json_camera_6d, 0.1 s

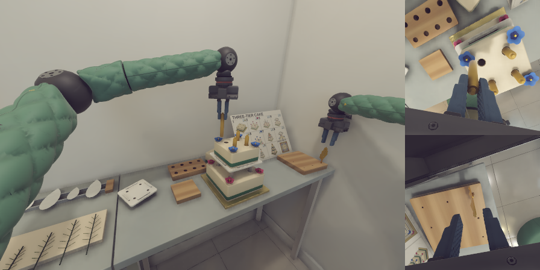R 661 37 792, 0 94 35, 34 33 -88, 30. L 83 -77 621, 0 94 35, 96 9 -25, 15. Base. Head 4 20. Camera 467, 0 -94 -35
{"right": {"position": [0.661, 0.037, 0.792], "rotation": [0.939, -0.124, 0.321, 0.344, 0.328, -0.880], "gripper": 0.030}, "left": {"position": [0.083, -0.077, 0.621], "rotation": [0.266, -0.338, 0.903, 0.964, 0.094, -0.248], "gripper": 0.015}, "base": [0.000, 0.000, 0.000], "head": [0.076, 0.346]}

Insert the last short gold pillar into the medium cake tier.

{"right": {"position": [0.660, 0.037, 0.792], "rotation": [0.939, -0.124, 0.321, 0.344, 0.328, -0.880], "gripper": 0.030}, "left": {"position": [0.096, -0.066, 0.620], "rotation": [0.266, -0.338, 0.903, 0.964, 0.094, -0.249], "gripper": 0.010}, "base": [0.000, 0.000, 0.000], "head": [0.076, 0.347]}
